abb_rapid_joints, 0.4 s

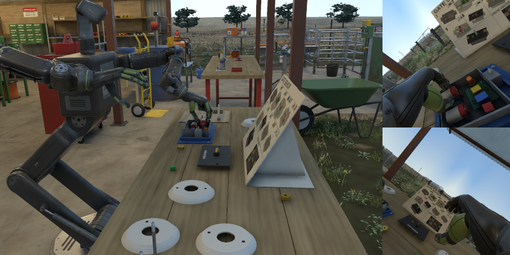R joints 56 140 -68 135 -136 -20 -120, 330 -401 245, 67 19 -71, 69 18 70, 70, tips 15 5 125, 21 89 126, 4 89 125, -12 90 122, -27 91 108. L joints 97 19 -107 112 37 -80 105, 508 0 51, 26 -4 -97, -97 0 -26, 19, tips 15 -27 124, 24 -61 125, 6 -61 125, -10 -43 56, -22 -42 51. Torso joints 309. Base. Camera 636 -1460 460, -12 95 -29, 99 12 -3
T_ROB_R: MoveAbsJ [56.1,140.1,-67.6,135.1,-136.1,-20.1,-119.9], vmax, fine, tool0;
T_ROB_R: g_MoveTo 69.5;
T_ROB_R: Set_thumb [15.1,4.6,124.6];
T_ROB_R: Set_index [21.0,89.1,125.7];
T_ROB_R: Set_middle [4.0,89.1,125.4];
T_ROB_R: Set_ring [-12.4,90.1,121.7];
T_ROB_R: Set_little [-27.4,91.3,108.1];
T_ROB_L: MoveAbsJ [97.0,19.2,-107.2,111.7,37.4,-79.5,105.4], vmax, fine, tool0;
T_ROB_L: g_MoveTo 19.0;
T_ROB_L: Set_thumb [15.0,-26.7,124.1];
T_ROB_L: Set_index [23.6,-60.6,125.5];
T_ROB_L: Set_middle [6.4,-60.7,125.1];
T_ROB_L: Set_ring [-10.0,-43.3,55.6];
T_ROB_L: Set_little [-21.8,-41.8,50.5];
Set_torso [308.5];
Set_base [0.0,0.0,0.0];

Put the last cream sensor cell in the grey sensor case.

T_ROB_R: MoveAbsJ [56.1,140.1,-67.5,135.1,-136.1,-20.0,-119.9], vmax, fine, tool0;
T_ROB_R: g_MoveTo 69.2;
T_ROB_R: Set_thumb [15.2,4.8,124.1];
T_ROB_R: Set_index [21.0,89.4,125.6];
T_ROB_R: Set_middle [4.0,88.9,125.4];
T_ROB_R: Set_ring [-12.5,89.9,121.7];
T_ROB_R: Set_little [-27.5,91.8,108.2];
T_ROB_L: MoveAbsJ [96.3,19.4,-109.1,112.0,35.3,-78.1,107.2], vmax, fine, tool0;
T_ROB_L: g_MoveTo 4.0;
T_ROB_L: Set_thumb [16.0,-42.3,119.4];
T_ROB_L: Set_index [22.1,-51.5,122.5];
T_ROB_L: Set_middle [6.2,-54.0,121.9];
T_ROB_L: Set_ring [-10.2,-43.5,55.4];
T_ROB_L: Set_little [-21.4,-41.8,50.5];
Set_base [-0.1,-0.2,0.0];
